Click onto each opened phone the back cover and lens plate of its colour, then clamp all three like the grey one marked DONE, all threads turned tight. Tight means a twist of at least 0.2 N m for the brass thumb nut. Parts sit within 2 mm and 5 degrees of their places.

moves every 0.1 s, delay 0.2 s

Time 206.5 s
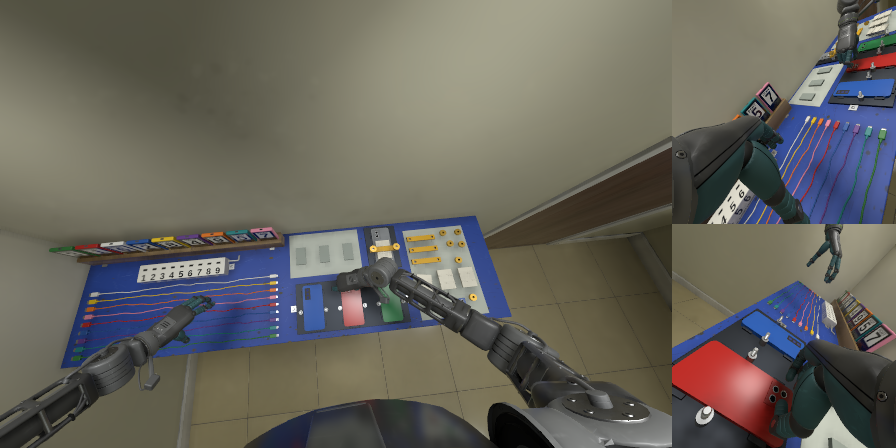C569 R510722272500600500401500490017t517524607i517570608m506543574r490541566e599640228 L393689244500600500456500410096t515512623i521394624m504394625r487393622e364567175 E491569

R501491500
R503481499
R508470499
R515464498t500497500i500502500
R529472497
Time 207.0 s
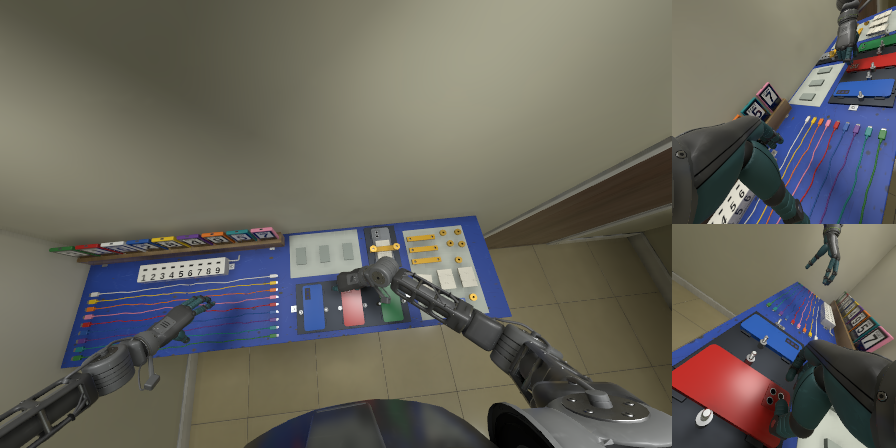C569 R510718272500600500401500490017t517524607i517570608m506543574r490541566e601639228 L393689244500600500456500410096t515512623i521394624m504394625r487393622e364567175 E491569

R542485494
R551495493
R555499493
R556500493
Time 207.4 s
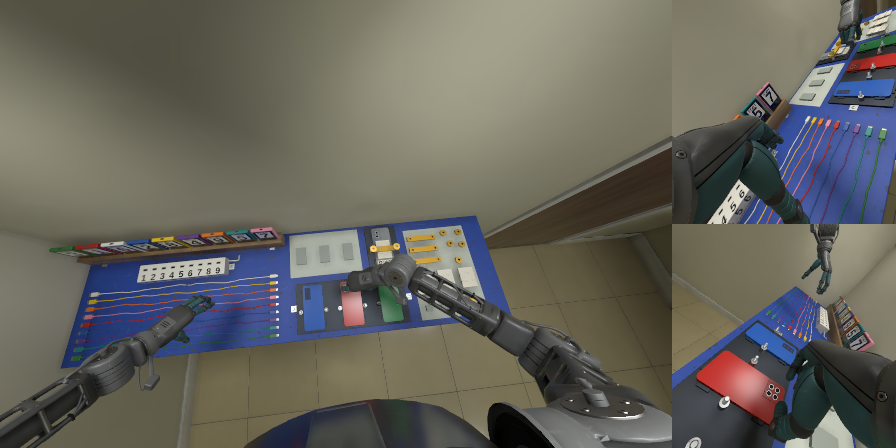C569 R521707271500600500401500490021t517522607i517572608m506543574r490541566e614632226 L393689244501600500456500410096t515512623i521394624m504394625r487393622e364567175 E491569

R556500493
R556501493500499500500e529463493
R556501493e525463494
R556501492
